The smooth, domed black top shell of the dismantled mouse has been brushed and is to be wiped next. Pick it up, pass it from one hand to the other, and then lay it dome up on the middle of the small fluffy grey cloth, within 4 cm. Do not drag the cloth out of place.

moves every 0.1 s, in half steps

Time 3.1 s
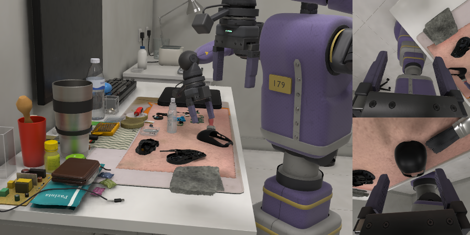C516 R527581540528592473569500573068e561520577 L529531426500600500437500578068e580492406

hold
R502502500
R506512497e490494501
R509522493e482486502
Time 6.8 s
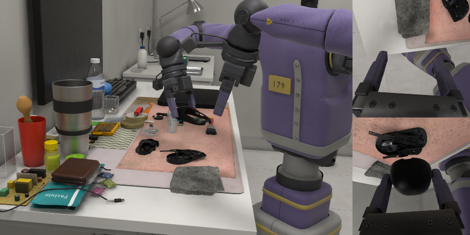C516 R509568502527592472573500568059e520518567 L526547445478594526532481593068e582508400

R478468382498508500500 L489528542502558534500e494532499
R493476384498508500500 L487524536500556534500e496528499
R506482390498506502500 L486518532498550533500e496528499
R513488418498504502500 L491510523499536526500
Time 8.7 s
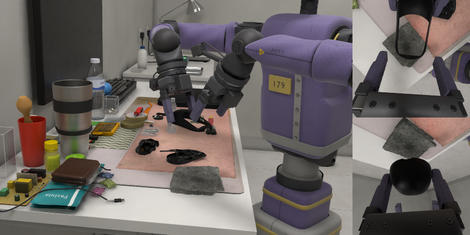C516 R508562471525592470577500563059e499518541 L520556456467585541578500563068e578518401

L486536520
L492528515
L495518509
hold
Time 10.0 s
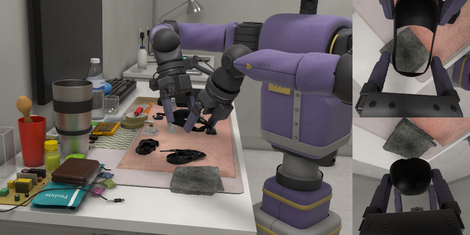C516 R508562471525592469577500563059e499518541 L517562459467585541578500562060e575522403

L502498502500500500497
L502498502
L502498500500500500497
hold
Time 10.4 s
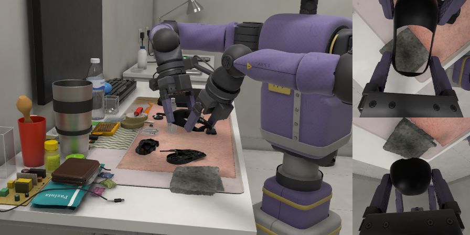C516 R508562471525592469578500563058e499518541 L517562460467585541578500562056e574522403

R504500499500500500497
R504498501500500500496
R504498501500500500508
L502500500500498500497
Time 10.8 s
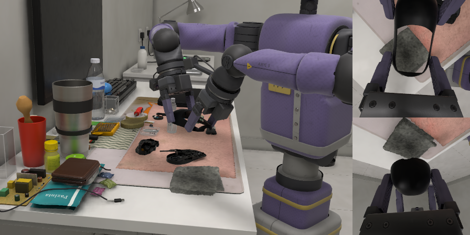C516 R508562471525592469578500563056e499518541 L517562460467585541578500562055e574522403

R502500500500498500508 L502500500500498500496
L502498500500500500508
R504498499
L504498501500500502500
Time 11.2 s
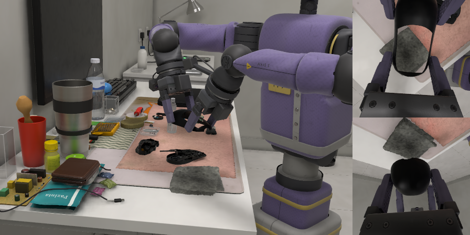C516 R508562471525592469577500563056e499518541 L517562459468585541578500562054e574522403

hold
hold
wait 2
R504498499500500500512
hold
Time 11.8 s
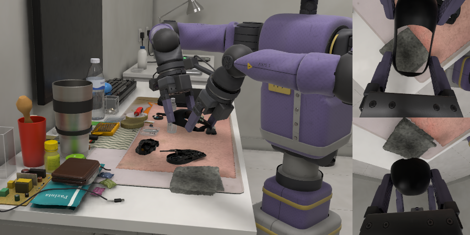C516 R508562471525592469577500563056e499518541 L517562460467585541578500563054e575522403

hold
hold
R500498502
R497486508
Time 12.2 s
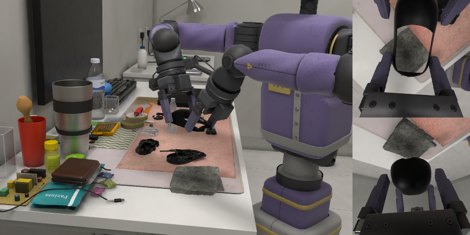C516 R508561471525592469577500564068e499518541 L517562460467585541578500562055e575522403

R490472517 L504500497500500500508
R474458536 L512504486
R459448554 L521512473
R448454567 L528538464
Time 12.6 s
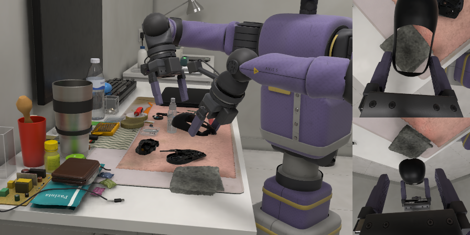C516 R500552480525592469577500563068e502516548 L519565456467585541578500562055e578523401

R445470570 L527568460500498500500
R457484556 L520586469
R472494536 L512586480e512538502
R488498518 L507572489e503528506
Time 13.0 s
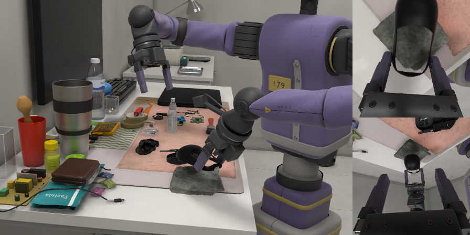C516 R492549491525592469577500563068e506516554 L523583450467585541578500563055e584531399

L505554495
L504538499
L504526501
L502514502
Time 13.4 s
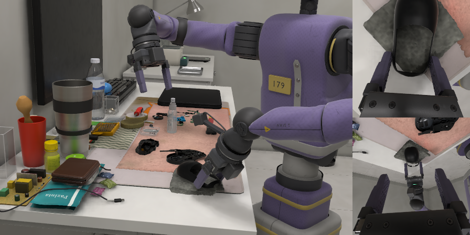C516 R492549491525592469577500564068e506516554 L523591449466585541578500563055e585536401

L502506500
R502498500 L504502499
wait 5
L502498502
hold
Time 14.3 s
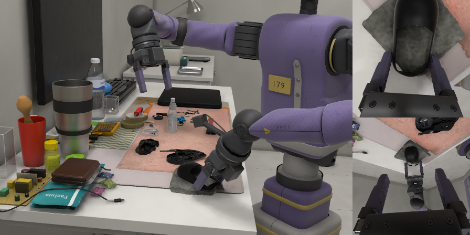C516 R492549491525592469577500564068e506516554 L523592450466585541578500563055e585536401

hold
L502498502500500500513
hold
hold
hold
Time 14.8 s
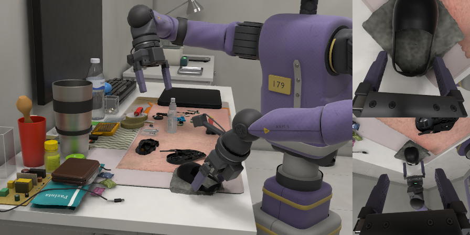C516 R491549491525592469577500563068e506516554 L523592450467585541578500563068e584536401

hold
L506494497
L509482493
L515456488
L516432484
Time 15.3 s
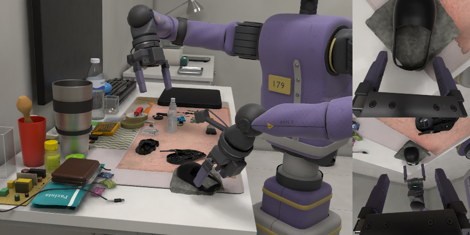C516 R491549491525592469577500564068e506516554 L524587448466585541578500563068e587534399

L514416486
L511412490
L507430495
L504452499
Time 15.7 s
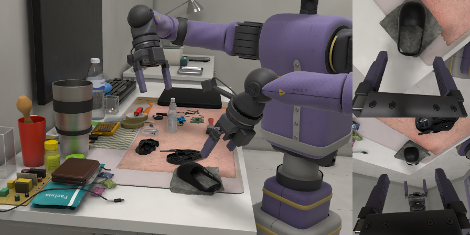C516 R492549491525592469577500564068e506516554 L526570446466585541577500563068e590525397

L502476500
L502492500
hold
hold
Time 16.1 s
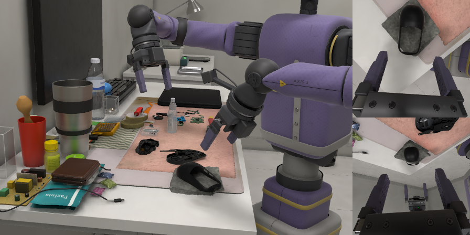C516 R491549491525592469577500563068e506516554 L526567446467585541578500563068e590524397

hold
hold
hold
hold
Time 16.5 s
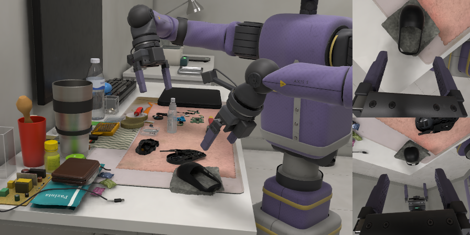C516 R492549491525592469577500564068e506516554 L526567446467585541578500563068e590524397

hold
hold
hold
hold
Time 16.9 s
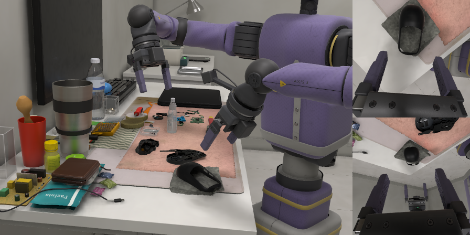C516 R492549491525592469577500564068e506516554 L526567446467585541578500563068e590524397

done
